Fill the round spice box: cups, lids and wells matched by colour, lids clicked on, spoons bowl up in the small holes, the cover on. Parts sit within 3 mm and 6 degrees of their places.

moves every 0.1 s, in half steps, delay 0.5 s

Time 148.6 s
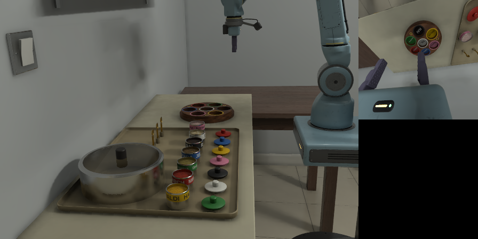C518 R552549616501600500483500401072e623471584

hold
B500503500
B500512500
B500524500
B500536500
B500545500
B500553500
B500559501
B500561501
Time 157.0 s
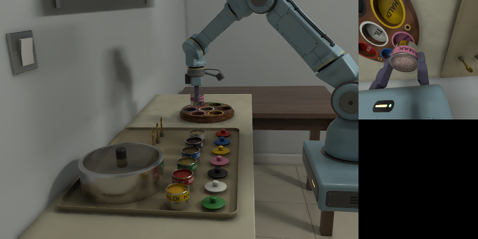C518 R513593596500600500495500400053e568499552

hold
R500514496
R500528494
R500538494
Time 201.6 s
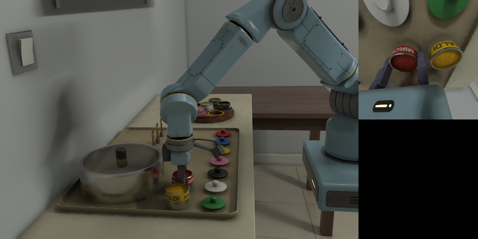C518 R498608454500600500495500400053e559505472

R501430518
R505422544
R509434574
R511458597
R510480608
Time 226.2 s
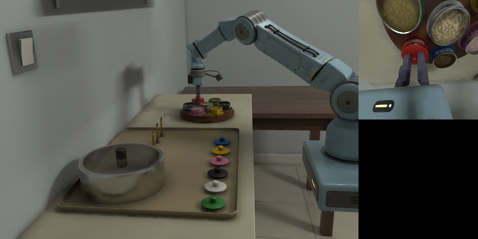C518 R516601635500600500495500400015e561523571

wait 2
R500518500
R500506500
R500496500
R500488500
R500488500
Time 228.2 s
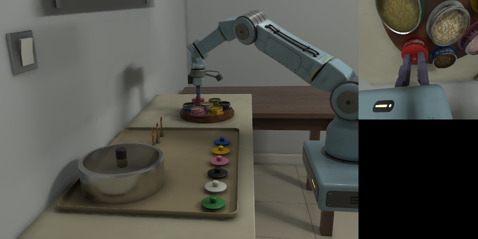C518 R516601634500600500495500400015e561523571

hold
hold
R500498500
R500486498
R503472484
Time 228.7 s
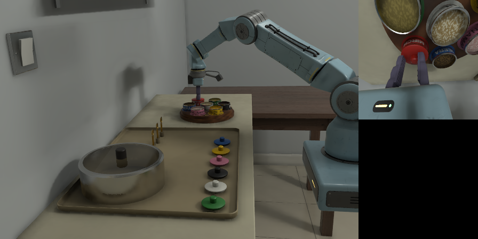C518 R516601634500600500495500400029e561523571

R507464459
R509474431
R511492407
R515506395
R516512391
R514512393
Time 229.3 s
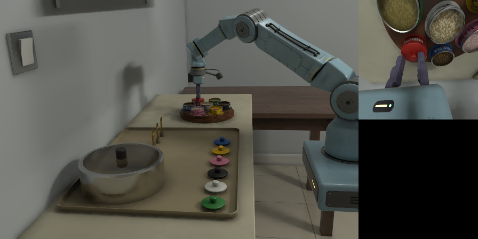C518 R516598633500600500495500400029e561520570

R514512393
R514512393e507462435
R516512393e506468437
R514512393498500498500
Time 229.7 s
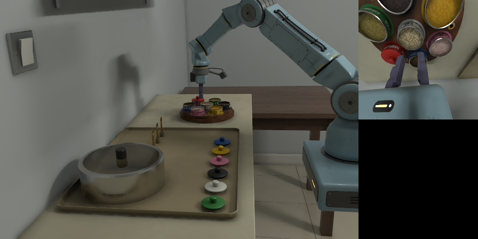C518 R519596615500600500495500400029e564506557

R517512395
R515512395
R514512393
R515512395
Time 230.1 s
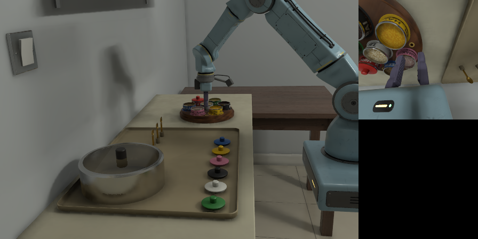C518 R522598592499600501495501400029e566496543

R517512395
R515512399
R513512405
R511510423
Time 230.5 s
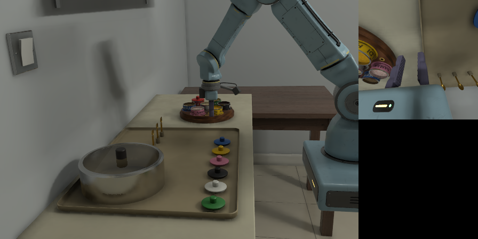C518 R526601568500600500495500400029e569490531

R508506445
R506504468
R503502484
R500500494
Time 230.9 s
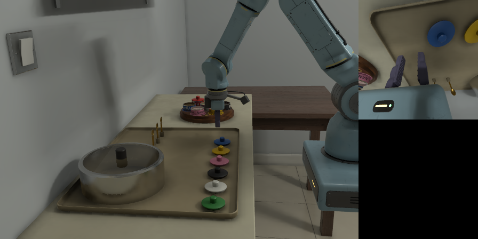C518 R529603546500600500495500400029e571486520

R500500498
hold
hold
hold
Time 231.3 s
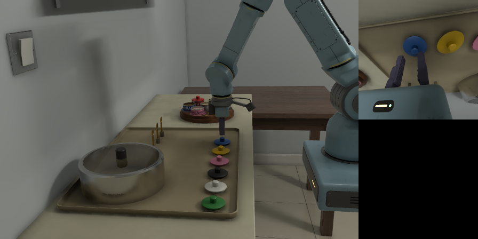C518 R531605533500600500495500400029e572485513

R500512500
R500526502
R500530504
R500526504
R500516502
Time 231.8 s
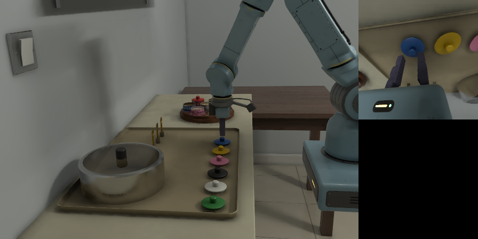C518 R531605532500600500495500400029e572485513

hold
hold
hold
R500500500500500500471
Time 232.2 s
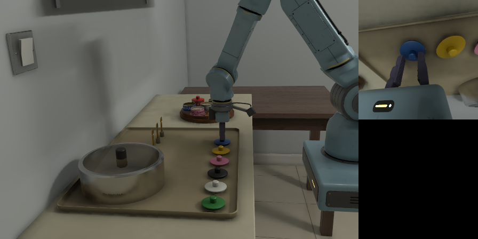C518 R531609532500600500495500400029e569487514

hold
hold
hold
hold
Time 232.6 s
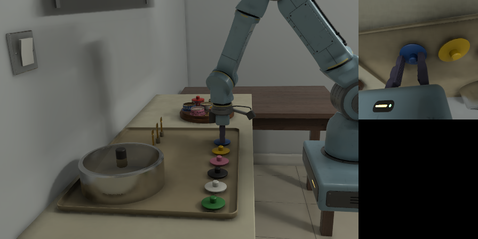C518 R531611533500600500495500400029e567488515

hold
R500498500
R500488500
R498472504
